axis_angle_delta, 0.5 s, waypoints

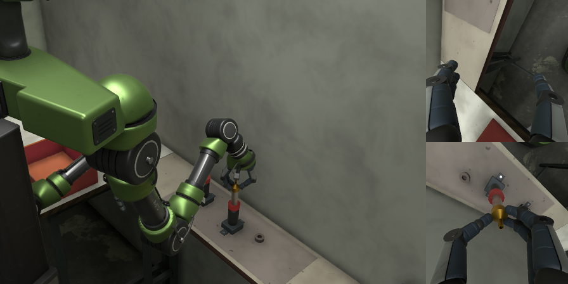R 580 -262 1029, 11 11 -99, -38 92 6, 18, tips 0 -15 143, 12 21 146, -12 17 146. L 502 110 903, 52 -13 -84, -85 -4 -52, 126, tips 0 75 145, 12 -74 147, -12 -74 147. Base. Camera -566 -773 2027, 74 39 -55, 49 -87 4

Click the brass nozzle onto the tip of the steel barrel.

right position: -0.1 0.1 0.1; rotation: -0.02 0.46 0.89 0.5; gripper: 0.4; thumb: 0.0 0.7 -0.2; index: 0.0 -0.7 -0.2; middle: 0.0 -0.7 -0.2
left position: -0.1 0.0 0.0
base: 0.0 0.0 0.0
